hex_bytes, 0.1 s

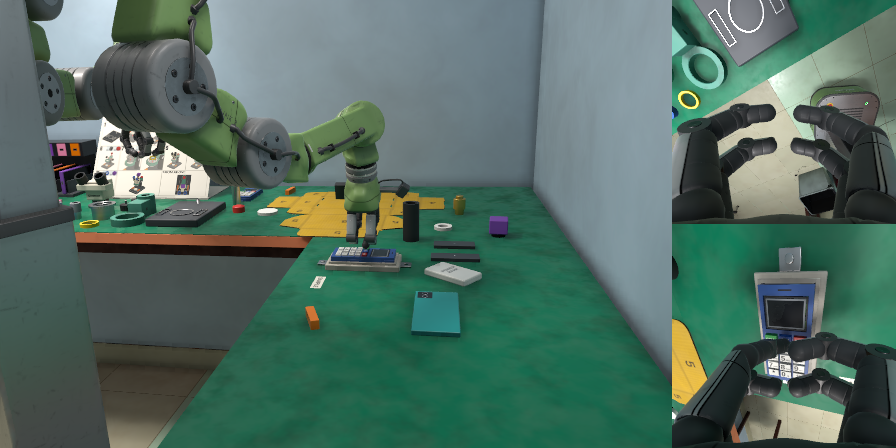R 48 348 1093, 4 97 25, -17 26 -95, 0, tips 0 0 147, 18 11 108, -18 11 108, -18 -11 108. L -471 198 1360, 0 100 0, 76 0 -65, 15, tips 18 16 131, 18 -15 131, -18 -14 130, -18 15 130. Base. Camera 398, -1 27 96, 100 3 0

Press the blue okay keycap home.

7F882A85A800800800FFF800800800800800800800800800800800800800800800800800800E12800800800800800800800800800800800800800800800
